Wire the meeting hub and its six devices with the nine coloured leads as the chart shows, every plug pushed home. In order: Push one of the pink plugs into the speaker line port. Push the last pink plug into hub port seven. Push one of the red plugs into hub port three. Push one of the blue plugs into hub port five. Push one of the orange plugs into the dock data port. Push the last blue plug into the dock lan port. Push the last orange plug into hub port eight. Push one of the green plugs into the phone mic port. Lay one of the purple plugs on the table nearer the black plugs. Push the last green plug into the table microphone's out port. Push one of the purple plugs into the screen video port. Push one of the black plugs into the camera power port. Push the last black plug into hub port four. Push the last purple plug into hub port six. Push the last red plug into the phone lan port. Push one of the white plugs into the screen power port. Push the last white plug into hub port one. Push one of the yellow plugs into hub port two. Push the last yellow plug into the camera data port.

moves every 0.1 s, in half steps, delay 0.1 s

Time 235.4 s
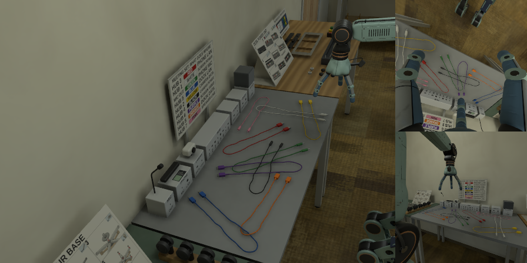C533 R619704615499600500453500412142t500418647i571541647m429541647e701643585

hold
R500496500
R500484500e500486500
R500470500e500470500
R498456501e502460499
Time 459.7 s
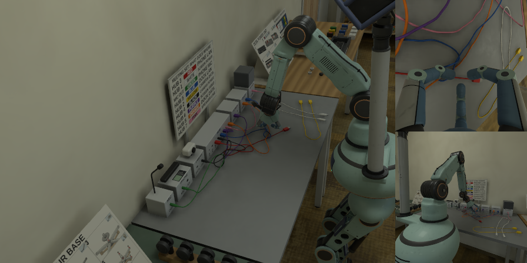C533 R564777677512583555597478512025t500480633i518510633m482510633e583645628

R537514512497556497500
R533514509495554498500
R529516508496550500500
R522516509496544500500
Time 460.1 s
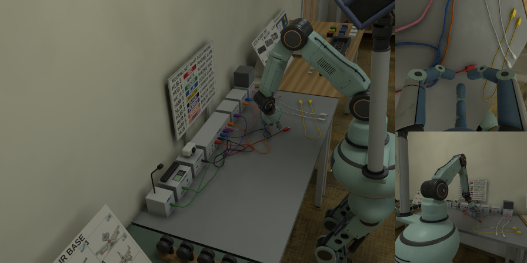C533 R573780679534584543593476472025t500480633i518510633m482510633e581649633

R518516508494538500500
R515516507494530500500
R515518507496522500500
R511518507497516499500
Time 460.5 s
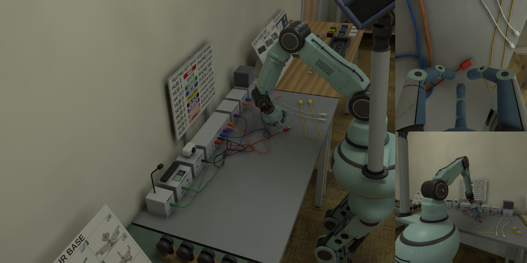C533 R577784680543585529583475450025t500480633i518510633m482510633e581654639

R508514504
R503506503500502500500
hold
hold
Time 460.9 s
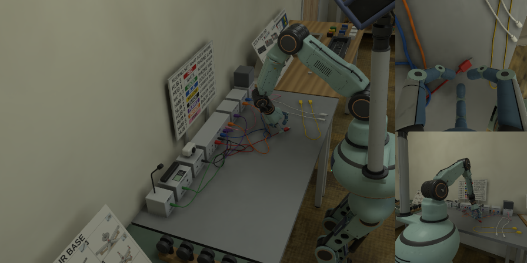C533 R578786681545586526580474446025t500480633i518510633m482510633e581655640

hold
R503506503
R507510506498502501500
R511514507
R514518508
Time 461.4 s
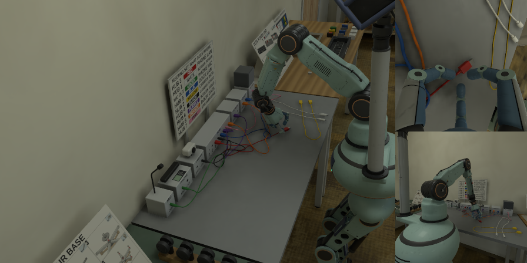C533 R579788682545586525580474445025t500480633i518510633m482510633e581657642

R512520508
R507518508
R503516503
R500514500t500505500i495497500m505498500
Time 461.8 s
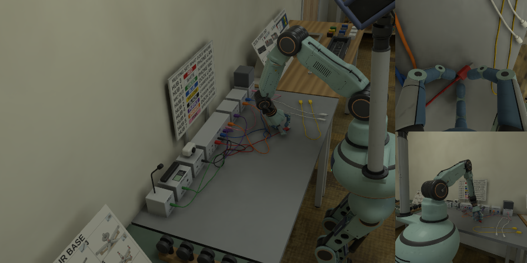C533 R581792684545586524580474445025t500480633i518510633m482510633e580660644

R500510500
R502510499t500504500m504497500
R504510499t500504500i495497499m504497500
Ri499500499m504497500
